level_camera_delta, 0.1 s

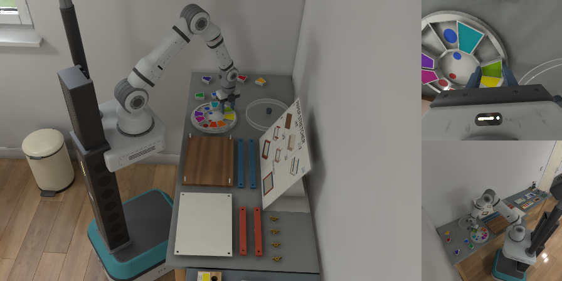R 98 1383 1668, 0 100 0, 89 0 46, 46. Base. Camera 1414, 1 69 72, 100 -1 0

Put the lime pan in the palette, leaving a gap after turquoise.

R500501500500500500516 B500500500
